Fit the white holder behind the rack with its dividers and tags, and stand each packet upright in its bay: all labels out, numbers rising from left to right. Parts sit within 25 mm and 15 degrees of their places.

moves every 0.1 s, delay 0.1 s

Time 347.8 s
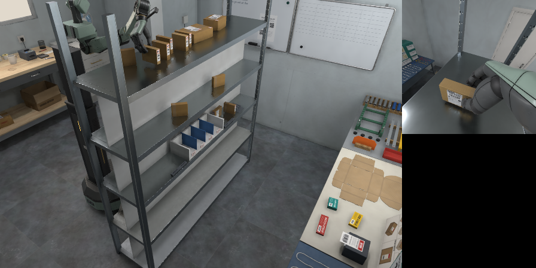C536 R424646665537590477445501417024t519534649i530576650m508577650r486552568e366655743

R506509511501500500500
R501509503
R499509500
R499506500
R500503501
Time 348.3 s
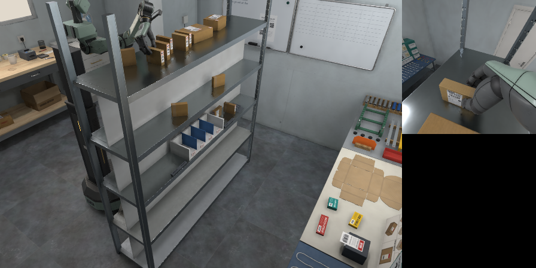C536 R427651670537590478445502417024t519534649i530576650m508577650r486552568e370662745

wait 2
Rt502516495i499492497m500492497
R500502500t501508498i500496499m500496499
Rt499500500i500500501m499500500
R500501500t500499500i500501500m500501500
R500500500m500501500
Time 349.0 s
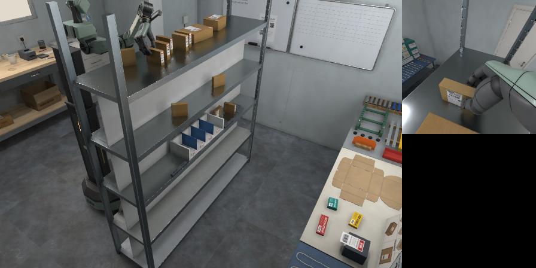C536 R427651670537590478445502417026t519532649i530578651m508578650r486552568e370663745

Rt500499500i500501500m500501500
R499497501t500499500i500502500m500502500
R495489504t500495500i500505500m500506500r500499501
R491479506t500492500i500508500m500509500r500498505
R489471508t500493500i500508500m500508500r500497508
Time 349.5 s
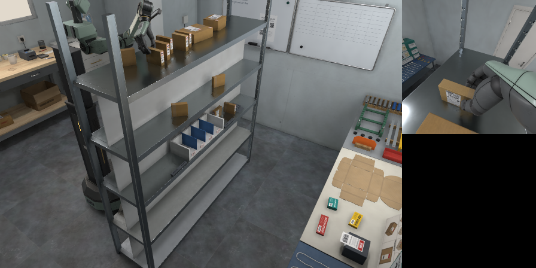C536 R426648671537590478445502417035t519528649i530582650m508583650r487551568e370661745

R488470508r500497508
R492481506i500503500r500499506
R497494502r500500504
hold
hold
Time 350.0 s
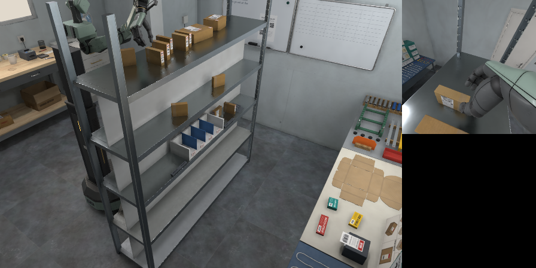C536 R422638674537590478445502417047t519523649i530589650m508589650r487549579e367652746

hold
hold
R498498501
R498498501
hold
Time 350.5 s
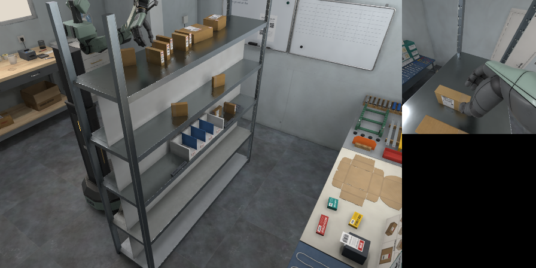C536 R422638674537590478445502417047t519523649i530589650m508589650r487549579e367652746

hold
R498494503497498500500
R496484505493495499500
R501470505488490497500
R508460505486486494500
